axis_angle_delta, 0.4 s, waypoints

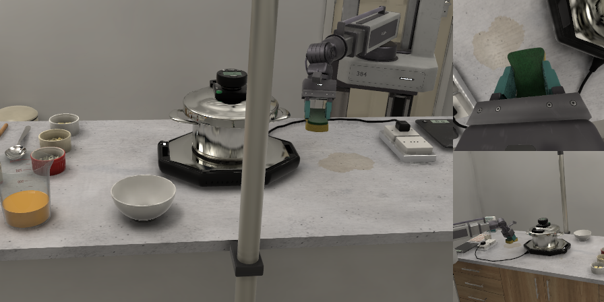R 613 -151 112, 47 9 -88, 19 -98 0, 48. Base. Camera 2171 -43 703, -88 -21 -42, -25 97 4

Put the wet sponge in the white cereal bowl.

position: -9.1 -3.7 -0.1; rotation: -0.14 0.91 -0.39 1.1; gripper: 4.7
base: 0.0 0.0 0.0
